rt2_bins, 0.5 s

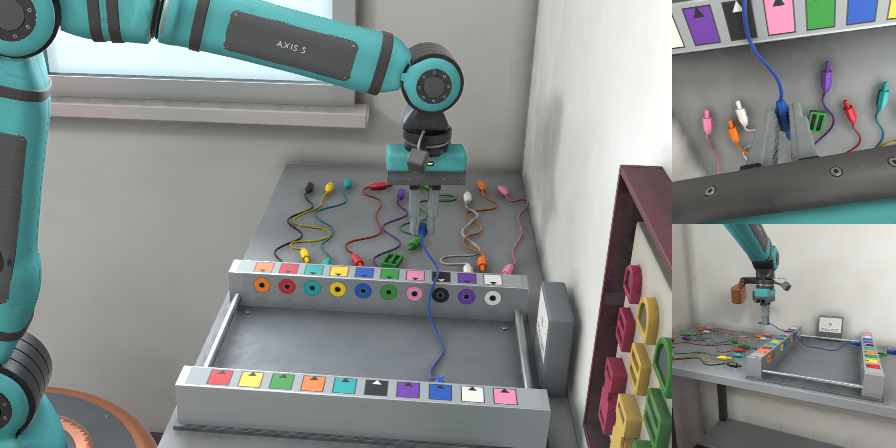R 710 98 99, 0 0 -100, -99 -11 0, 12. Camera 710 -1122 651, -10 91 -41, 99 11 0

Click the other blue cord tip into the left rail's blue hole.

0 87 47 128 128 127 116 254
